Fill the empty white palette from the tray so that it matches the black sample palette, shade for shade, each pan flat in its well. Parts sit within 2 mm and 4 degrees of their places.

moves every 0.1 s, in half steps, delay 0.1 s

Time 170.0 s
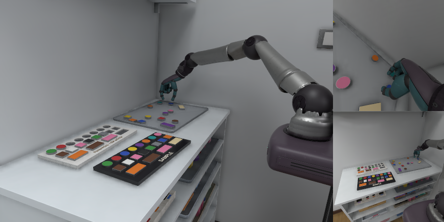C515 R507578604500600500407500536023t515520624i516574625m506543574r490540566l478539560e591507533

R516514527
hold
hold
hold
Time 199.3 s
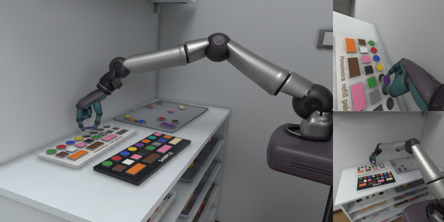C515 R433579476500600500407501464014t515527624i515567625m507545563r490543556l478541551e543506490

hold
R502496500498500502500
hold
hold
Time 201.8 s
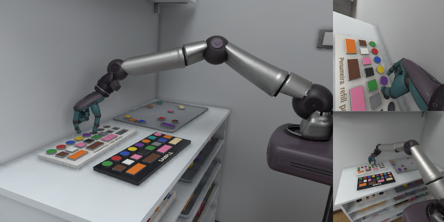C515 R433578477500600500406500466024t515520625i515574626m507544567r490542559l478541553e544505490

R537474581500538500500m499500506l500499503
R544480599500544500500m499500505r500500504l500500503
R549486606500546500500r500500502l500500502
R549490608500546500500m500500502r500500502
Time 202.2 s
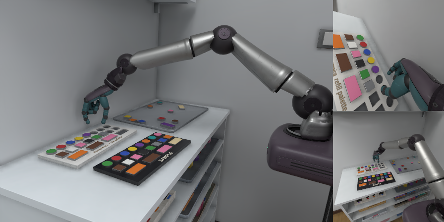C515 R439575492500600499401500489024t515520625i515574625m506544573r490541564l478540557e551496492

R549494608502548500500
R549496608502548500500r500500501l500500501
R549498606502548500500
R549498606500546500500
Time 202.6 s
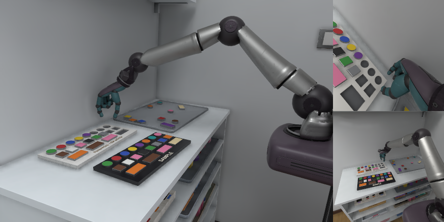C515 R447574510500600500401500517024t515520625i515574625m506544574r490541565l478540559e556489492

R549498608500546500500
R549498608500548500500l501499501
R549498608500548500500
R549498606500548500500
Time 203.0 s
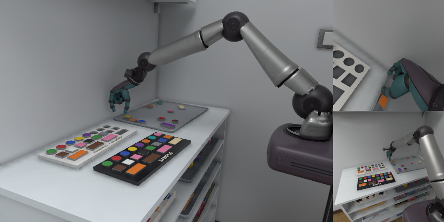C515 R455574529500600500410500544024t515520625i515574625m506544574r490541566l479539560e558486491

R549498606502546500500
R549498606502546500500
R547498609502548500500
R547498609500548500500
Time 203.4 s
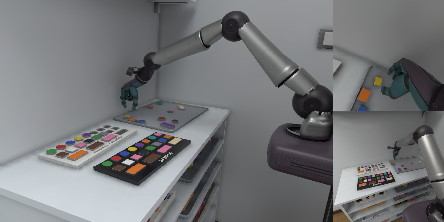C515 R463574547499600500425500566024t515520625i515574625m506544574r490541566l479539560e557487490

R549498608500548498500
R549498606500546500500
R549498606502546500500
R549502606502548500500
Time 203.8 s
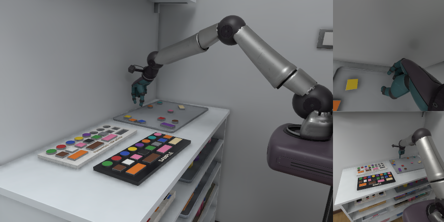C515 R471574565500600500446500584024t515520625i515574625m506544574r490541566l479539560e554491492

R549506606502548500500
R547514603500548500500
R542522595500546500500
R536526577500542500500
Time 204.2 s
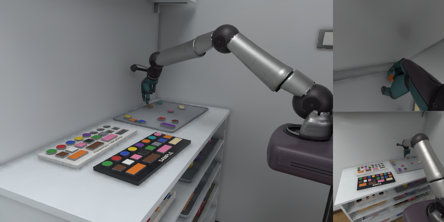C515 R479576582500600500472500596024t515520625i515574625m506544574r490541566l479539560e551500497

R527526556502534500500
R517518535502524500500
R509510517
hold
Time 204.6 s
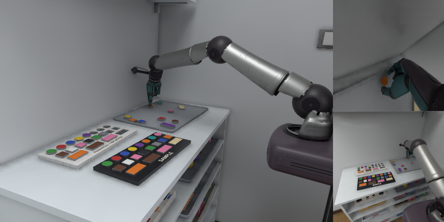C515 R482580590500600500488500599024t515520625i515574625m506544574r490541566l479539560e549508501

hold
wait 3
R504510500
R504522500
R504526500
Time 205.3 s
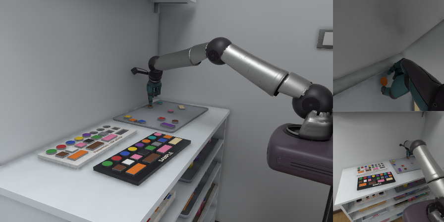C515 R482581590500600500488500599024t515520625i515574625m506544574r490541566l479539560e549508501

R502522500t500506500i500495500
R502512500
R502506500t500506500i500495500
Rt500505500i500495500
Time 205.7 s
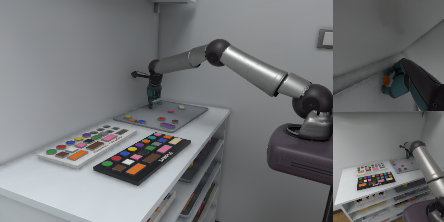C515 R482585590500600500488500599017t515524625i515571625m506544574r490541566l479539560e548510501

Rt500505500i500495500
Rt500506500i500497500
R502502500t500505499i500496499
Rt500509497i501492498m500500498r500500498l500501498
Rt501513496i502488497m500500497r500500497l501500497
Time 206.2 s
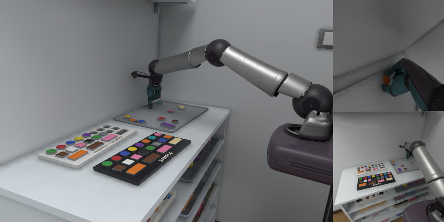C515 R482584590500600500488500599014t515527625i515568626m506544574r490541566l479539560e548510501

Rm500500497l501500497
Ri501488497m500500497r500500497l501500497
R502490498i501488497m500500497r500500497
R502472498m500500497l500500498
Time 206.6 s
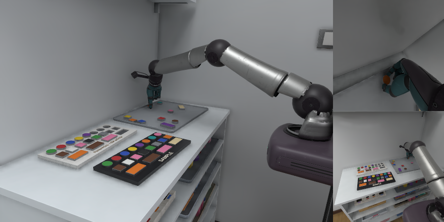C515 R482585590500600500488500599013t515528624i515567625m506544570r490541562l479539556e548510501

R497456486m500500497r500500497l500500498
R487448465500498500500e507468483
R472456432500494500500m500500497r500501497l500501498e499460464
R460466403500492500500
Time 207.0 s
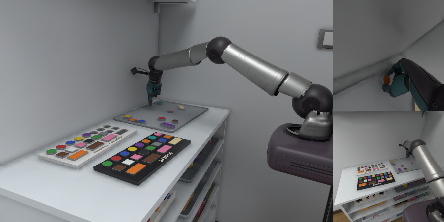C515 R481578587500600500488500599013t515528624i515567625m506544567r490540559l479539553e549504498

R450476380500490500500m500500497l500501498
R447484372500492500500m500501498r499501499l500501499
R445490368500492498500
R447494370498492498500
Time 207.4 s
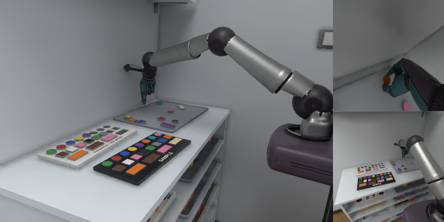C515 R472574568500600501483499598013t515528624i515567625m506544563r490542557l479541552e546498485

R447498370498492500500r500501499l500501499
R447498370500490500500
R447500370500490500500
R445498370500490500500
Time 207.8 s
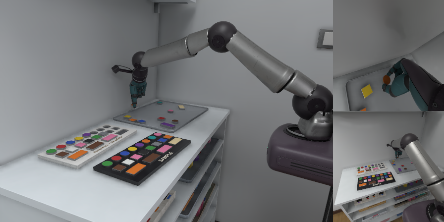C515 R463574546500600500478500597013t515528624i515567625m506545563r490543556l478542551e544495473

R445498372498492500500
R445498370498492500500
R447498370498492500500
R447498370500490500500
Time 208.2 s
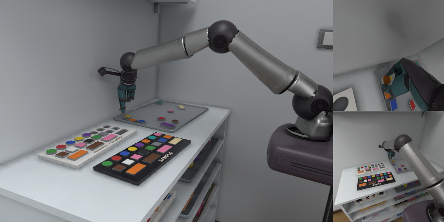C515 R453574524500600500473500596013t515528624i515567625m506545563r490543556l478542551e541497463

R447500372500492500500
R447504372500490500500
R450512376500492500500
R454520385500490500500
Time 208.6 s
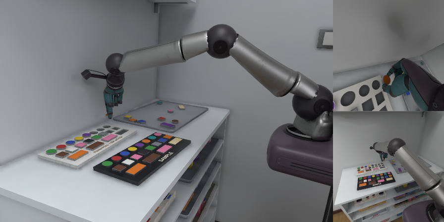C515 R444575502500600500468500595013t515528624i515567625m506545563r490543556l478542551e538502454

R462524407500492500500
R472522432
R482514457498496502500
R494508478
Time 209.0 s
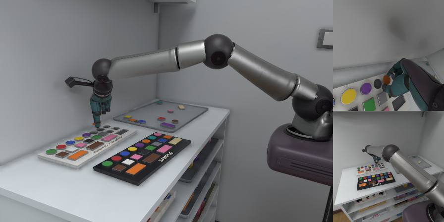C515 R437579487501600501464500593013t515528624i515567625m506545563r490543556l478542551e536508449

R499502492
hold
hold
hold
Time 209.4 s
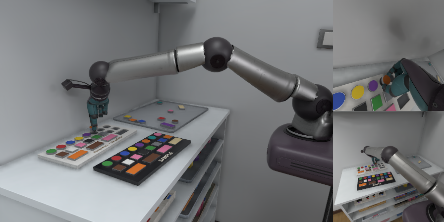C515 R436579485500600500463500593013t515528624i515567625m506545563r490543556l478542551e536509449

R504504500
R506512500
R506516498
R504514500t501509498i502491498
R502508500t500503499i500497499
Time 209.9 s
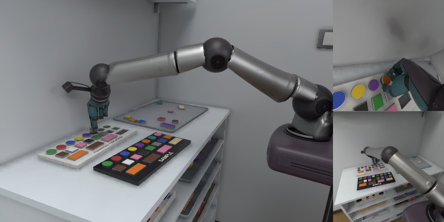C515 R436582484500600500463500593013t515528624i515567625m506545563r490543556l478542551e535509449

R502504502t500499500i500501500
Rt500497500i500503500
Rt500496500i500505500
hold
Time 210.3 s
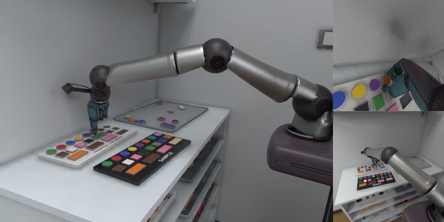C515 R436582484500600500463500593017t515525624i515570625m506545563r490543556l478542551e535509449

hold
Rt500498500i500502500
Ri500502500
hold
Rt500498500
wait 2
R504484500i500502500m500499511r500498510l501497509
R504468502500498500500t500502500i500499500m500499508r500498507l501498506
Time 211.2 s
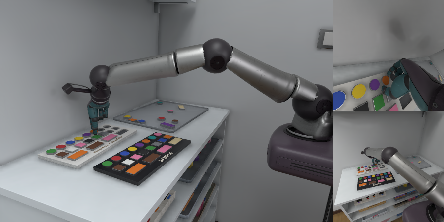C515 R436582485500600500463500593022t515522624i515573625m506545563r490542556l478542551e535509449

R508458505500488500500t500502500i500499500m500500506
R515460513500478500500t501500500m500500503r500500502l500500502
R524470524500466500500t500498500m500500502r500500502
R533476531500458500500m500500502r500500502
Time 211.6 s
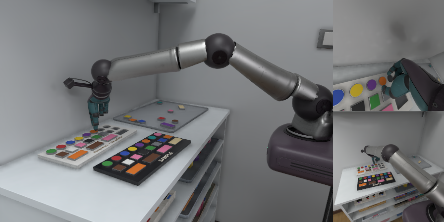C515 R438577486500600500456500590020t515523624i515572625m506543573r490540564l479539558e539502450

R537484535500452500500m500500501r500500502l500500501
R539488535500450500500
R537494535500450502500
R537496535500452502500
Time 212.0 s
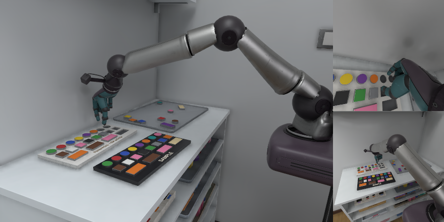C515 R443574491501600500433500574022t515521624i515572625m506543574r490540566l478539559e546490456

R537496535500452502500
R537496535500452500500
R539498537500450500500
R539498537500450500500
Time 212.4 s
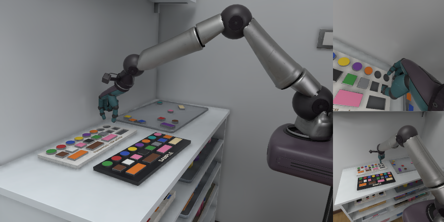C515 R449574497500600500415500553022t515521624i515572625m506543574r490540566l478539559e553483468

R539498537498450500500
R537496535498452500500
R537498535498452500500
R537498535500452500500
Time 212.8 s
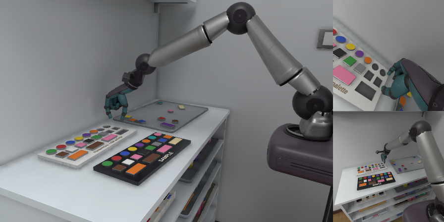C515 R455574503500600500403500526022t515521624i515572625m506543574r490540566l478539559e560481485

R537498535500450500500
R537498537498450500500
R537498537498450502500
R537498537498452502500
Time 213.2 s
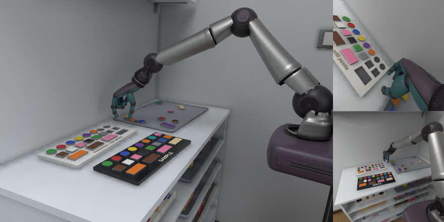C515 R461574509501600500400501498022t515521624i515572625m506543574r490540566l478539559e568485503

R537496537500452502500
R537496537500450500500
R537498535500450500500e530554570
R537500535498450500500
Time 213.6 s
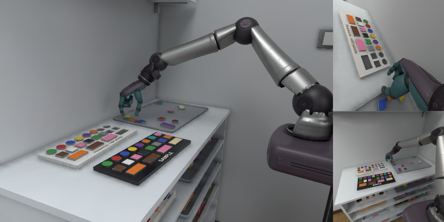C515 R467574515500600501405500469022t515521624i515572625m506543574r490540566l478539559e575492515

R537504535498452500500
R537510535498452500500
R533520531500450500500
R528526528500452500500
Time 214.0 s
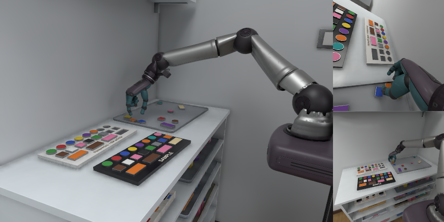C515 R473575521499600500417499444022t515521624i515572625m506543574r490540566l478539559e578501524

R524528522500460498500
R517524515500470498500
R511514507500482500500
hold
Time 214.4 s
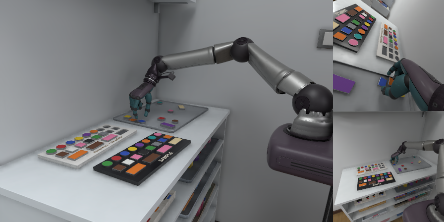C515 R476580525500600500432500426022t515521624i515572625m506543574r490540566l478539559e576508526

R504500502500498500500
R502500500
hold
hold
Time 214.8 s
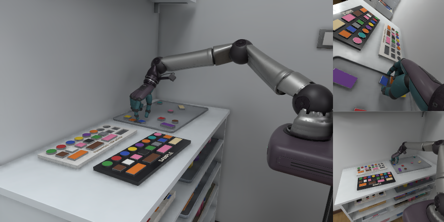C515 R477580525500600500434500425022t515521624i515572625m506543574r490540566l478539559e576509527

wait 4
R500504496t500502500i500499500
R500512496t500507499i500494499m500500499r500500498l501500499
R500514496t500502500i500499500m500500501r500500499l501500500
R502512500t500505499i500495499m500500499r500500499l500500499
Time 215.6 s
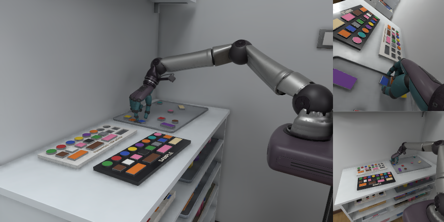C515 R476582525500600500434500425016t515525624i515569625m506543573r490540565l479539559e575509527

R504506504t500500501i500500501m500500501r500500501l500500501
R508504505t500504499i500496499m500500499r500500499l500500499
R511500511t500497501i500502501m500500501r500500501l500500501
R515500515
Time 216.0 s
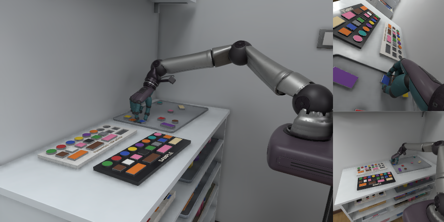C515 R477583525500600500434500425013t515527624i515568625m507543573r490540565l479539559e576510527

R517498517
R517498517t500496500i500503500
R509494507
R502490500
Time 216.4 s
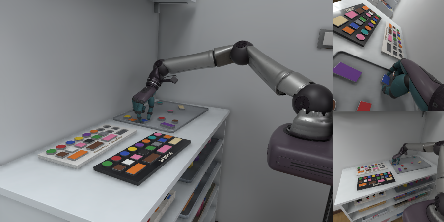C515 R480583528500600500434500425021t515522624i515572625m507543574r490540566l478539560e578510528

hold
hold
R500498498
hold
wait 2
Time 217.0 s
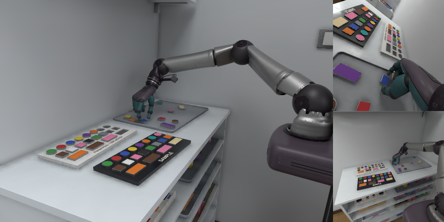C515 R479582528500600500434500425022t515521624i515573625m507543574r490540566l478539560e577509528

R500502498500498500500
R500506496500496500500
R500512496
R502514496t500506500i500495500
R502512498
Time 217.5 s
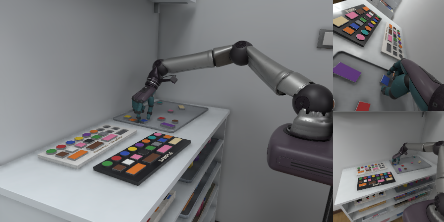C515 R479583527500600500435500424022t515521624i515572625m507543574r490540566l478539560e576511528

Rt500506500i500495500
Rt500505500i500495500
Rt500504500i500495500
Rt500502499i500497499
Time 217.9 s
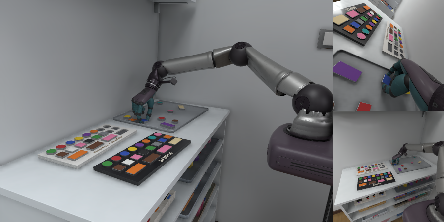C515 R479585527500600500435500424013t515527625i515567626m507543574r490540566l478539560e576511528

Rt501506498i501494498m500500498r500500498l501500499
Rt501511497i501490497m500500497r500500497l501500497
Ri501489497m500500497
Rm500500497r500500497l501500497
Rt501511497m500500497r500500497
R502490498m500500497l500500498
